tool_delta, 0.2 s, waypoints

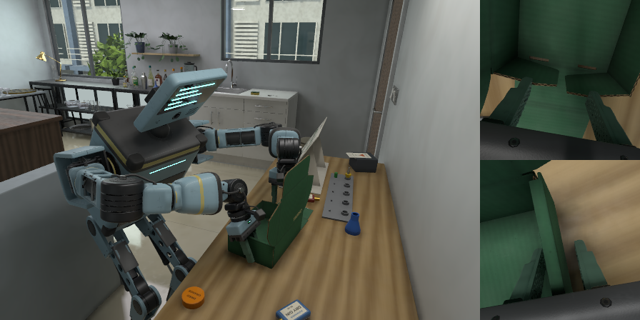R 54 590 751, 33 92 -21, -51 -1 -86, 36. L 169 526 963, 1 100 -1, -82 1 57, 66. Base. Camera 614, 1 35 94, 100 -2 0

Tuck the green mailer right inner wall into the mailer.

R505500496500503500500 L499500509499500500501 B500500500
